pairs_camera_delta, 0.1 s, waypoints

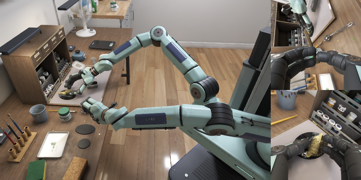R -406 -5 1225, -81 57 12, -46 -75 47, 32, tips 0 -28 177, 15 27 178, -15 27 178. L -237 100 991, -63 -5 77, 44 80 41, 0, tips 0 12 159, 15 -8 159, -15 -11 160. Camera 775, 0 -80 -60

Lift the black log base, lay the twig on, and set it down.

R: position x=+0 y=+6 z=+5 rotation rx=+0.0 ry=+0.1 rz=-0.1 grip=+1 thumb thumb_x=+0 thumb_y=+0 thumb_z=+0 index index_x=+0 index_y=+1 index_z=+0 middle middle_x=+0 middle_y=+0 middle_z=+0 | L: position x=+0 y=+0 z=+1 rotation rx=-0.1 ry=-0.1 rz=-0.3 thumb thumb_x=+0 thumb_y=-3 thumb_z=-2 index index_x=+0 index_y=+1 index_z=+0 middle middle_x=+0 middle_y=+4 middle_z=-2
